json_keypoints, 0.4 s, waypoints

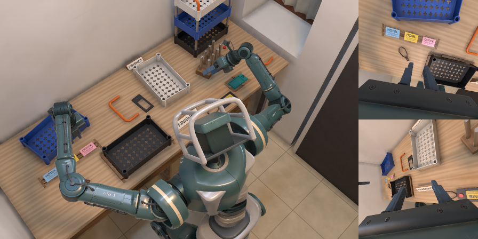R 422 -392 962, 48 53 -70, 3 -81 -59, 66. L 549 277 957, 0 0 -100, 0 -100 0, 27. Base. Camera -321 501 2317, 40 -38 -84, -68 -74 1
{"right": {"points": [364.4, -455.5, 1046.5, 420.5, -357.2, 987.8, 423.0, -426.9, 936.9]}, "left": {"points": [549.2, 277.5, 1077.5, 549.1, 253.6, 957.6, 549.0, 300.3, 957.4]}, "base": [0.0, 0.0, 0.000]}

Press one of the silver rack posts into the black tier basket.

{"right": {"points": [428.1, -487.4, 1018.7, 512.8, -420.5, 956.3, 502.5, -476.3, 919.2]}, "left": {"points": [549.3, 277.5, 1077.4, 549.1, 253.7, 957.5, 549.0, 300.4, 957.3]}, "base": [0.0, -0.2, 0.000]}
